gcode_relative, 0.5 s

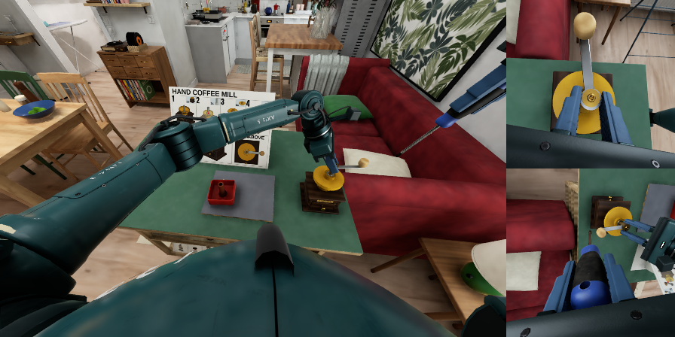R 434 -362 1243, 11 24 -97, -26 94 20, 32. L 466 -201 1030, -12 -56 -82, -98 21 0, 23. Base. Head 5 48. Camera 108 7 1394, 67 6 -74, 9 -100 0

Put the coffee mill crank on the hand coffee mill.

T1 G91 G1 X0.0 Y0.0 Z0.0 A0.0 B0.0 C0.0 S0.0
T2 G91 G1 X0.9 Y-0.1 Z-3.2 A0.1 B-0.5 C0.0 S0.5
